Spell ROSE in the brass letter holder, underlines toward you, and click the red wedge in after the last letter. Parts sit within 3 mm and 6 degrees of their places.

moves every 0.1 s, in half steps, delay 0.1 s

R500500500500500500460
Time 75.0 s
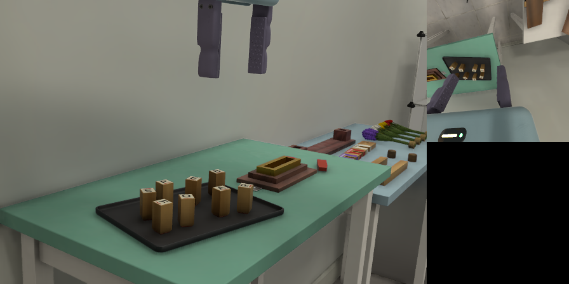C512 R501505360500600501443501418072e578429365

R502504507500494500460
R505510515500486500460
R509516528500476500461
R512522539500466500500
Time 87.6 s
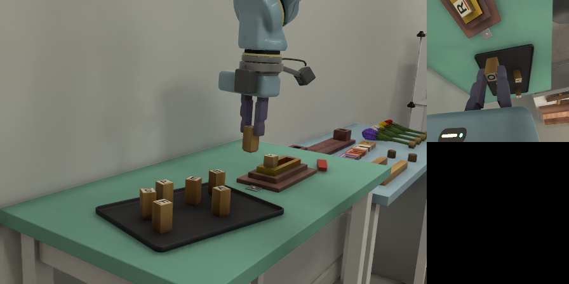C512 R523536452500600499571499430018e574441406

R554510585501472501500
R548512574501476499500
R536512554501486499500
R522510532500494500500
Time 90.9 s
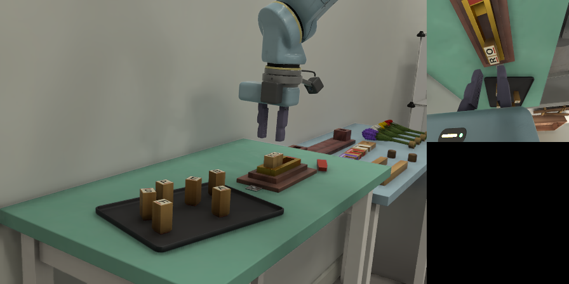C512 R528541462500600500578499438026e574445412

R425498419500526500500
R425500419500524500500
R426502421500524500500
R425504419500524500500
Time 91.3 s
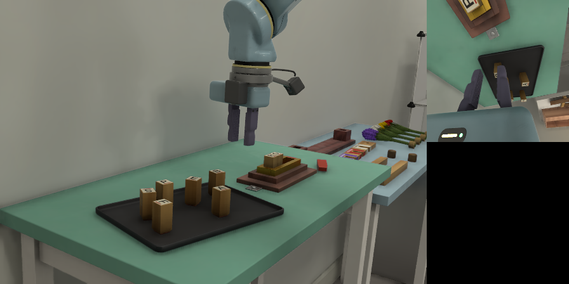C512 R512540444500600500565500424026e565444404

R428506422500524500500
R429508421500526500500
R428508419499526501500
R429510424499524501500
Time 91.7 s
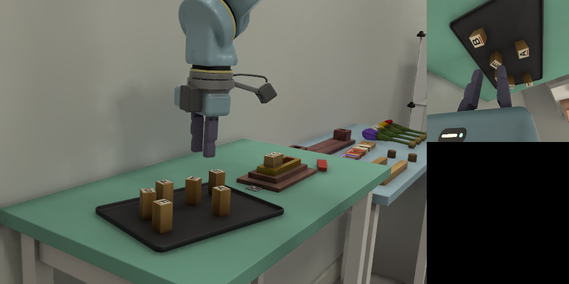C512 R496542427500600500549500413026e556446396

R435512429499522499500
R445512442500516500500
R464510460500510500500
R481506479
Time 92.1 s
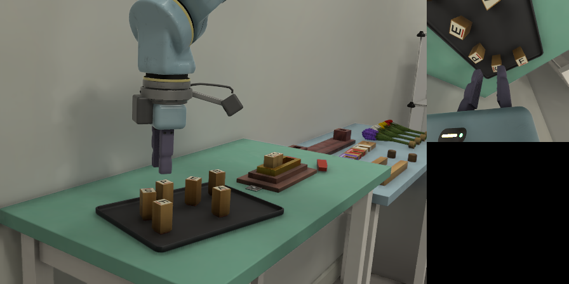C512 R483544412500600500536500407026e547449390

hold
hold
hold
hold
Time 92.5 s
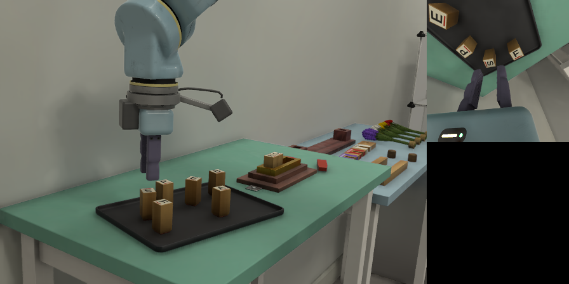C512 R482545411500600500535500406026e547449390

R500516503
R499532504500498500500
R499538504
R499534501
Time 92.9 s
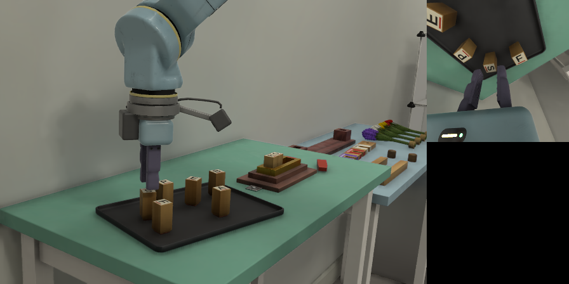C512 R482550411500600500536500407026e545452391

R499524501
R500510503500500500474
R500502503
R500502503
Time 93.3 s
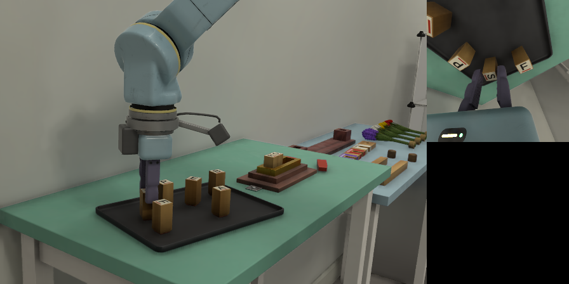C512 R482553412500600500536500407019e543453392

hold
hold
hold
R500502500
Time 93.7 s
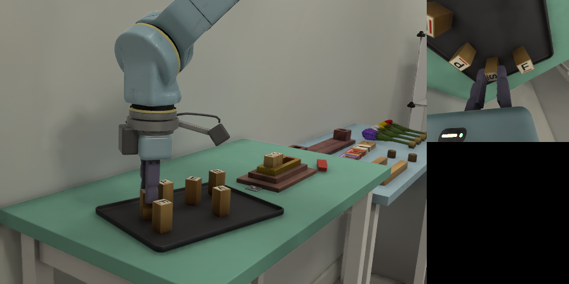C512 R482553412500600500536500407018e543453392

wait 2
R500488500
R501472499500502500500
R508462497500514500500
R517460497500526500500
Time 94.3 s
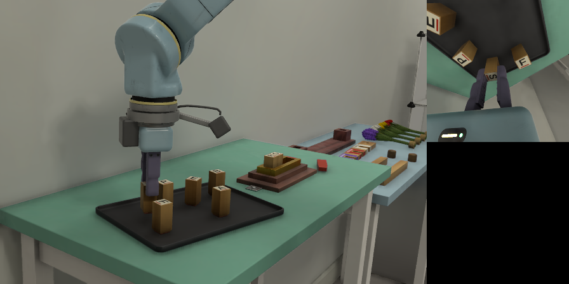C512 R482548412500600500532500405018e545451391

R527462501500534500500
R533466506500538500500
R536472515500538500500
R536476520499538499500
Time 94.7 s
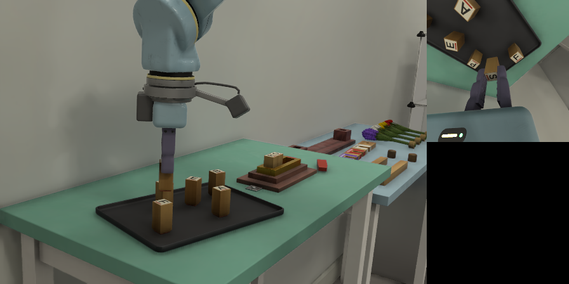C512 R490540414500600500501500400018e552445387

R536478526499540499500
R537482528500540500500
R536484529501538499500
R535486530501538499500
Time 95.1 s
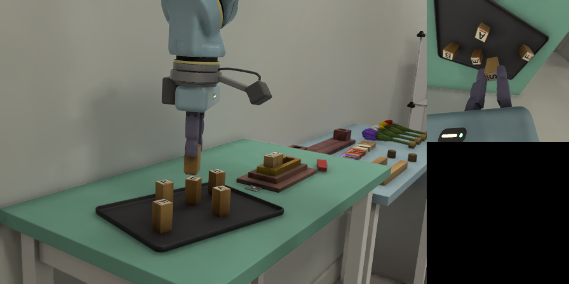C512 R498536420500600500472500404018e557441387

R533488532500538500500
R536490535500538500500
R536492535499540499500
R533492535499538499500
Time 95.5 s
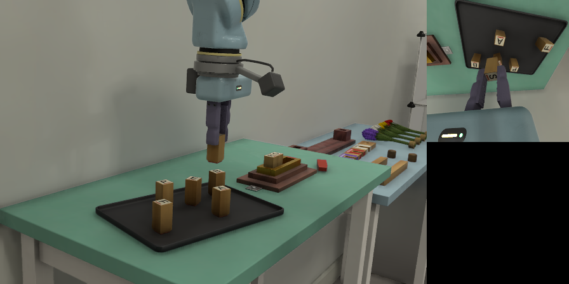C512 R505535427500600500447500415018e560440387

R532492536500538500500
R532494536500538500500
R532496536500538500500
R533496538500540500500
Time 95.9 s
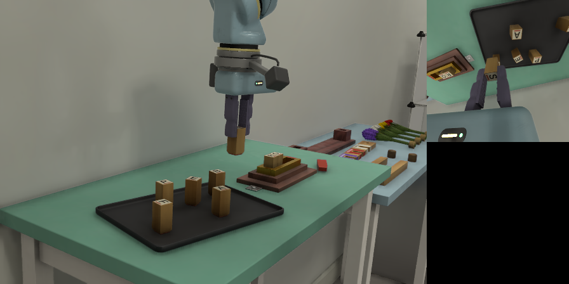C512 R512533434500600500425500434018e562439388

R533496538500540500500e500500503
R530498538500538500500
R529498539501538499500
R531498540501540499500
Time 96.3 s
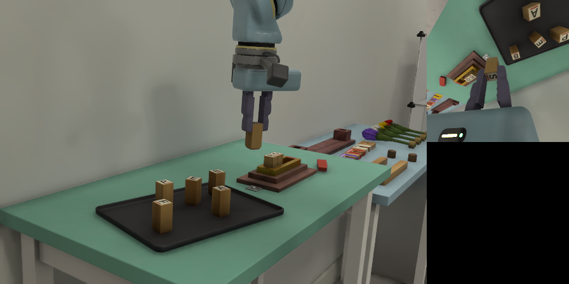C512 R519533443500600500409500459018e563439390

R528500538500538500500
R529502539500538500500
R529502539500538500500
R528502540500540500500
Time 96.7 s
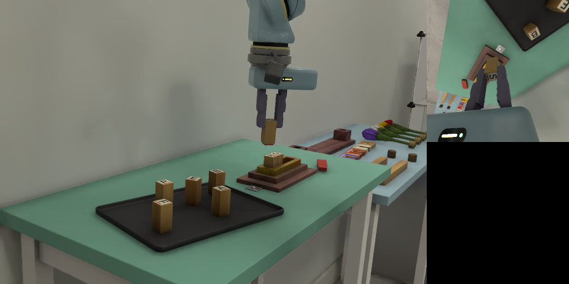C512 R525533451500600500401500488018e562440392

R526504542500540500500
R526504542500538500500
R526506542500538500500
R525506543500540500500
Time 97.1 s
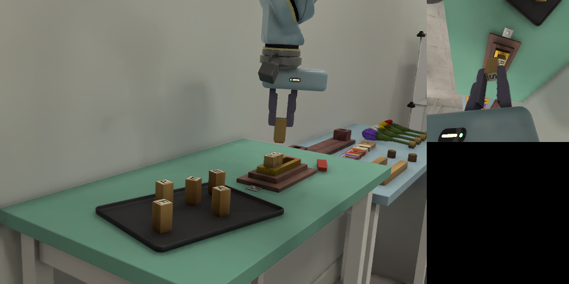C512 R531533461500600500402500517018e561443397

R521508545500540500500
R518510545500538500500
R515514545500538500500
R508518544500536500500
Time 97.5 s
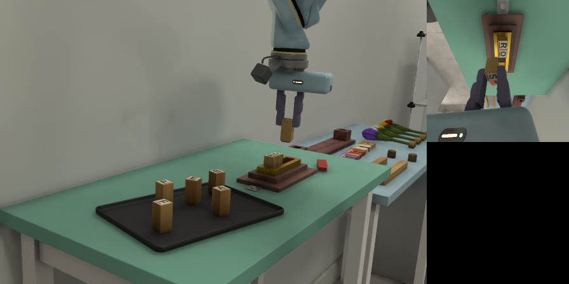C512 R534536470500600500411500546018e558447402

R501520534500524500500
R493518524500512500500
R493508513
hold
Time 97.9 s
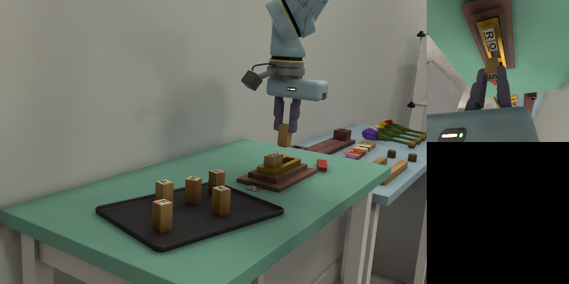C512 R534539476500600500417500556018e555452407

R500500500
hold
R499502499
R497510497
R497522497
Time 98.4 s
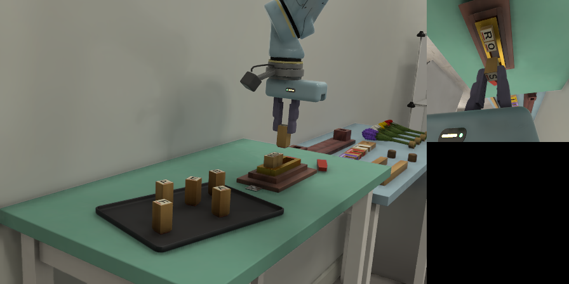C512 R534539476500600500417500556018e554452407

R499532496
R500536497
R499532499
R497528497
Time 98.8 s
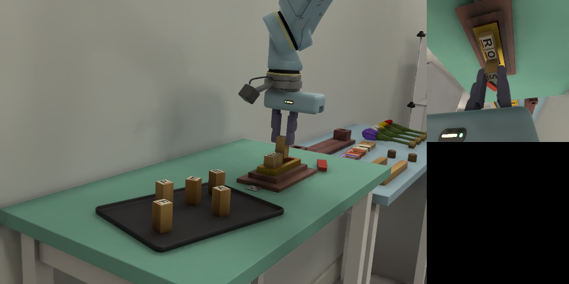C512 R533546475500600500417500556018e552454409

R499524496
R500522497
R499516499
R499512499
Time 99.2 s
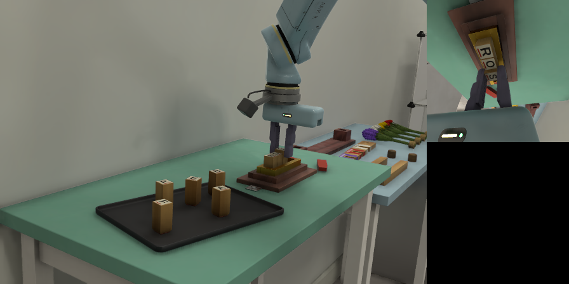C512 R533551475500600501417500556018e551456410

hold
hold
R499506499499500501510
R500506500499500501508
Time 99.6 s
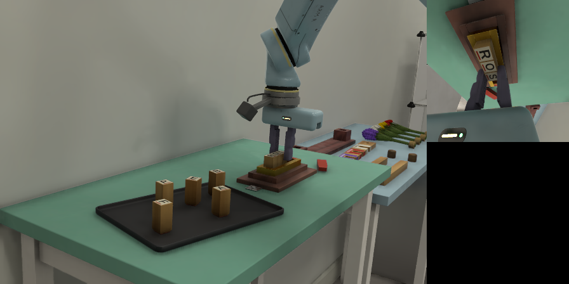C512 R533552475500600501417500556018e551456410

hold
hold
R500492500
R497480500
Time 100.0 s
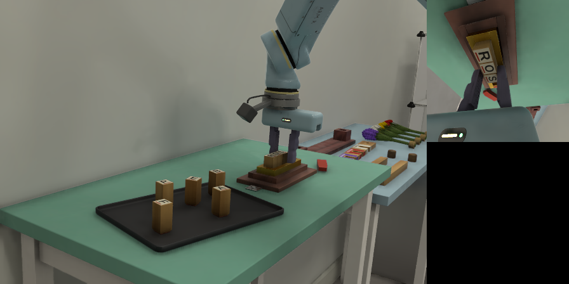C512 R533552475500600500417500556026e551456410

R494468497500506500500
R490460490500518500500
R483462481500528500500
R473470471500536500500
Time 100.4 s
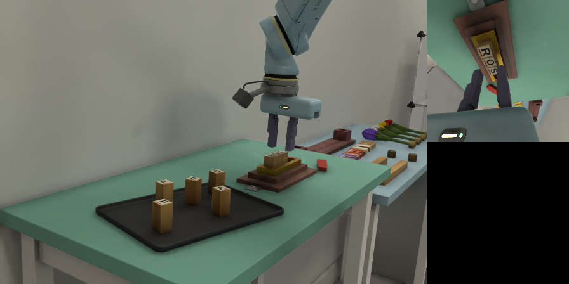C512 R530544473500600500425500566026e551453405

R467482462499538499500
R464488457499538499500
R462492458500538500500
R462494458500540500500
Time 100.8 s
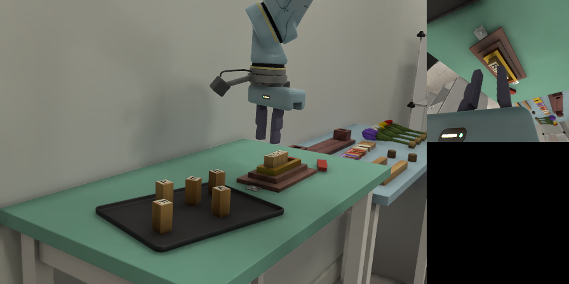C512 R523541464500600500447500585026e547452396

R464496460500538500500
R465498458500538500500
R464502457500538500500
R461502457500538500500
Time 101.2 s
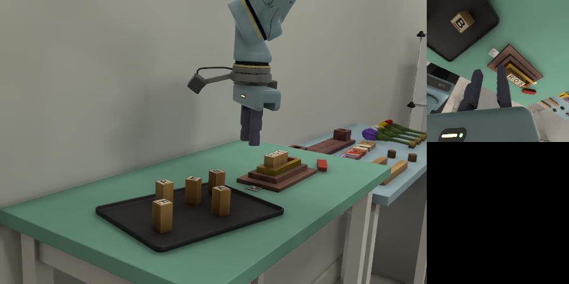C512 R515541455500600500474500597026e542453388

R462502458500538500500
R462504458500538500500
R464506457500538500500
R465506458499538501500
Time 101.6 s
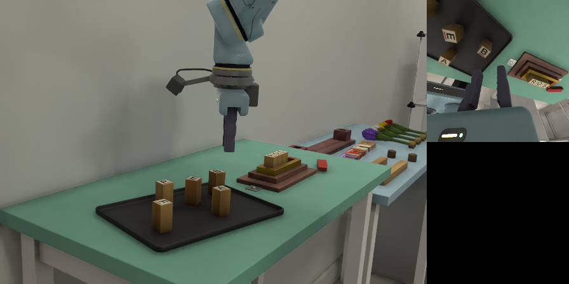C512 R507541445500600500503500600026e536455379

R462508458499540501500e472520457
R462510458500540500500
R467512462500530500500
R477512472500520500500
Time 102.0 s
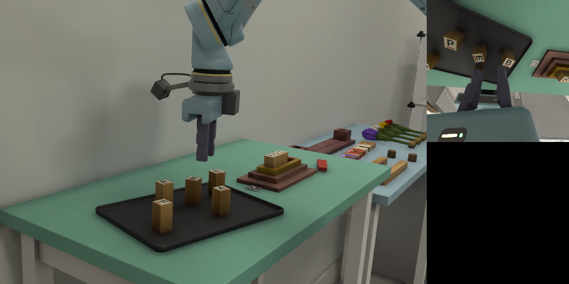C512 R499543436500600500531500595026e531459370

R486510483500510500500
R494504492
hold
R500500500500500500500
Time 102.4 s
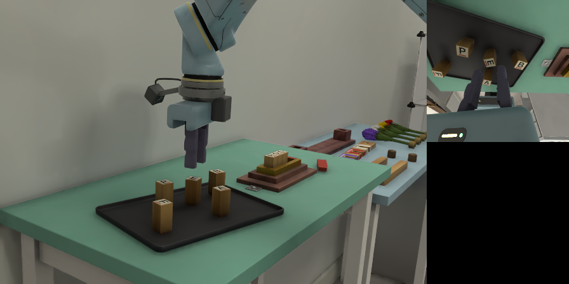C512 R497544434500600500535500594026e530460368

hold
R499508501
R497524500500502500500
R497534497
R499536496500502500500
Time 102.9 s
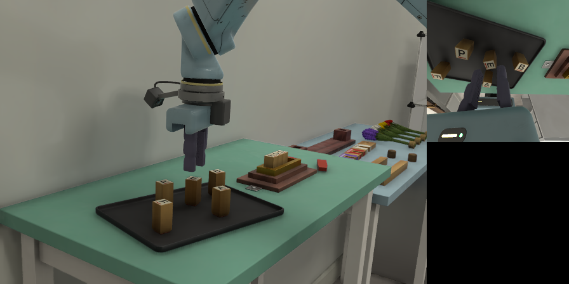C512 R497548434500600500536500593026e528462368

R499528499
R499516499
R499506499500500500474
R500502497
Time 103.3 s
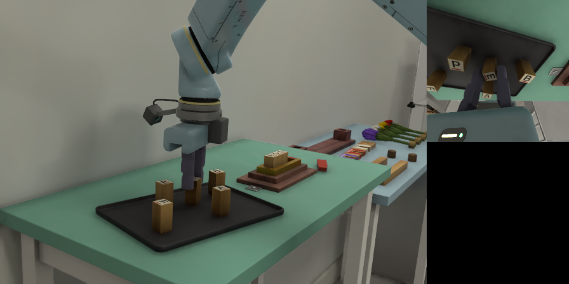C512 R497553434500600500537500593024e526464368

hold
hold
hold
hold
